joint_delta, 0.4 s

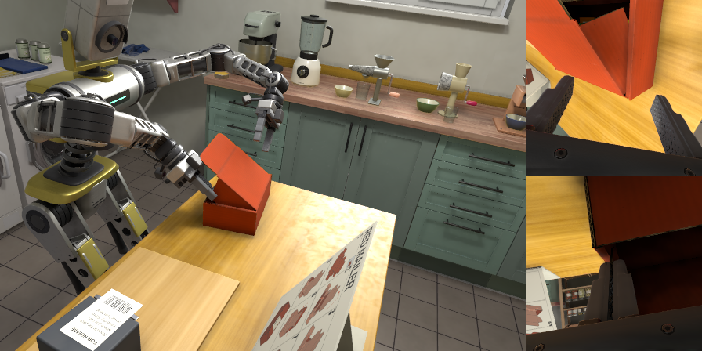R joints 112 31 -121 134 -142 76 112, 442 -90 99, 77 6 -64, -9 100 -1, 1. L joints 109 52 -111 87 -40 64 13, 496 173 157, 2 -67 -75, 16 74 -65, 80. Torso joints 380. Base. Camera 773 -940 648, -20 86 -47, 96 28 10

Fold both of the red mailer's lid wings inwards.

R500500500497503497498499 L348273588157639630338500 B500500500
